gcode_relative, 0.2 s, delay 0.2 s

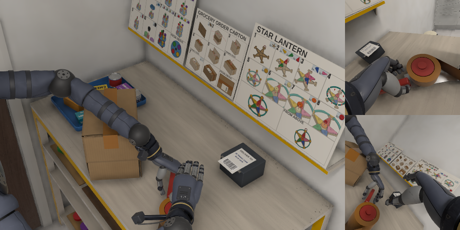R 563 -326 1057, 42 52 -74, 46 58 67, 88, tips 40 8 126, 21 109 123, 4 112 124, -14 118 117, -31 109 99. L 605 -182 877, -15 -29 -94, -87 49 -1, 44, tips 15 -17 124, 21 -76 126, 4 -76 125, -12 -77 121, -27 -79 109. Base. Camera 123 -1054 1993, 38 68 -62, 88 -48 0

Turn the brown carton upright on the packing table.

T1 G91 G1 X-1.3 Y3.0 Z-0.1 A0.0 B0.0 C0.0 S92.0
T1 M100 (thumb) -5.1 13.6 0.9
T1 M100 (index) 0.2 -9.2 0.6
T1 M100 (middle) -1.0 -9.0 -0.1
T1 M100 (ring) -0.3 -7.8 -0.2
T1 M100 (little) 0.5 -6.3 3.7
T2 G91 G1 X0.2 Y-0.2 Z8.1 A0.0 B0.0 C0.0 S48.0
T2 M100 (thumb) 0.1 4.5 0.0
T2 M100 (index) 0.0 -3.8 0.0
T2 M100 (middle) 0.8 -3.3 0.0
T2 M100 (ring) 0.0 -3.9 0.0
T2 M100 (little) -0.1 -4.0 0.0
